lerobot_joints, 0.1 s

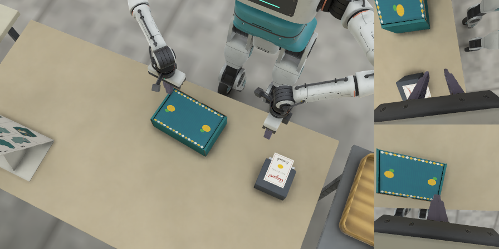R joints 90 40 -91 94 88 -92 54, 495 -211 933, 0 -6 -100, -2 -100 6, 0. L joints 108 43 -117 108 95 -71 -29, 457 198 913, 7 0 -100, -100 2 -7, 49. Torso joints 370. Base. Camera 974 246 2275, -27 -23 -94, -48 87 -7
{"right_j1.pos": 90.4, "right_j2.pos": 40.1, "right_j3.pos": -91.1, "right_j4.pos": 93.6, "right_j5.pos": 88.3, "right_j6.pos": -91.6, "right_j7.pos": 54.4, "right_grip.pos": 0, "left_j1.pos": 107.7, "left_j2.pos": 42.9, "left_j3.pos": -116.7, "left_j4.pos": 107.8, "left_j5.pos": 94.6, "left_j6.pos": -70.5, "left_j7.pos": -29.3, "left_grip.pos": 38, "t1.pos": 370.0, "forward.pos": 0.0, "left.pos": 0.0, "turn_left.pos": 0.0}

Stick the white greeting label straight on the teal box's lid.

{"right_j1.pos": 90.5, "right_j2.pos": 38.6, "right_j3.pos": -90.8, "right_j4.pos": 91.9, "right_j5.pos": 88.6, "right_j6.pos": -91.6, "right_j7.pos": 51.1, "right_grip.pos": 0, "left_j1.pos": 108.1, "left_j2.pos": 47.5, "left_j3.pos": -117.8, "left_j4.pos": 113.4, "left_j5.pos": 88.0, "left_j6.pos": -66.7, "left_j7.pos": -27.4, "left_grip.pos": 27, "t1.pos": 370.0, "forward.pos": -0.1, "left.pos": -0.1, "turn_left.pos": 0.0}
